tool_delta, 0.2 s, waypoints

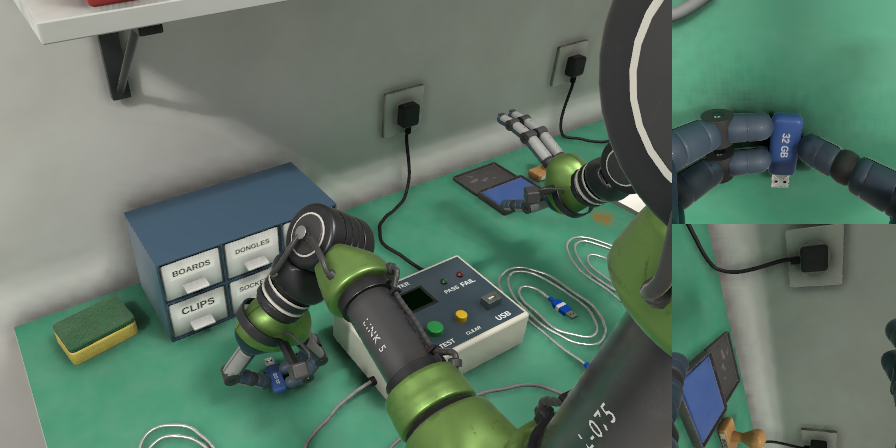R 273 508 860, -51 18 84, -10 -98 15, 126, tips 0 -75 146, 12 74 147, -12 74 147. L -77 648 542, -2 100 8, -93 1 -37, 14, tips 0 16 129, 12 -15 131, -12 -15 131. Camera 655, 0 59 81, 100 0 0

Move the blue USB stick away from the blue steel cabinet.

R500501500t500500500i500500500m500500500 L501501508500500500486t500496498i500502500m500503499
